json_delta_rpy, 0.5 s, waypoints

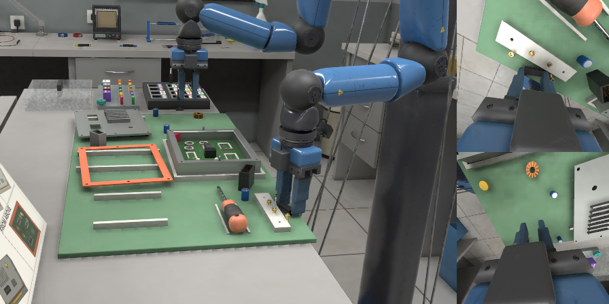R 420 -242 968, 0 0 -100, 100 0 0, 24. L 294 295 887, 0 0 -100, 37 -93 0, 35. Base. Camera 637 1238 1342, -21 -92 -34, -98 20 5

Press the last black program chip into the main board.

{"left": {"position": {"x": 0.2, "y": -0.9, "z": 27.3}, "grip": 0.01}}
